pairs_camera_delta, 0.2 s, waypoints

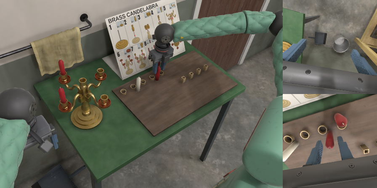R 84 -121 1392, -8 67 74, 82 -38 43, 37. L -296 170 799, -7 68 73, -78 42 -46, 110. Base. Camera 1019, 7 -67 -74

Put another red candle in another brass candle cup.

R: position x=+0 y=+7 z=+6 rotation rx=+0.0 ry=+0.0 rz=+0.1 | L: position x=+0 y=+0 z=+0 | base forward=+0 left=+0 turn_left=+0.0
